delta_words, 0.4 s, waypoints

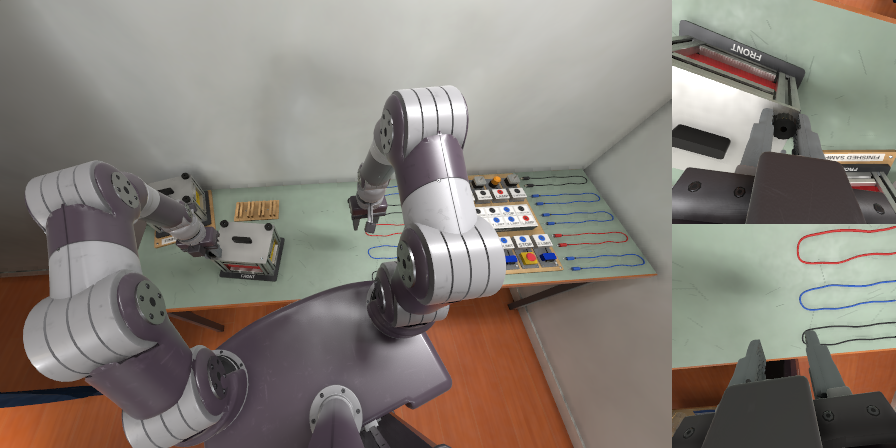R 86 684 389, 0 100 -1, 99 1 15, 44. L -383 741 318, 0 100 1, -99 0 -11, 24. Base. Camera 889, 0 87 49, 100 0 0

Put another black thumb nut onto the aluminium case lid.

R right 0 tipaway 0 L right 1 cw 54 tipleft 1 close 9 B500500500
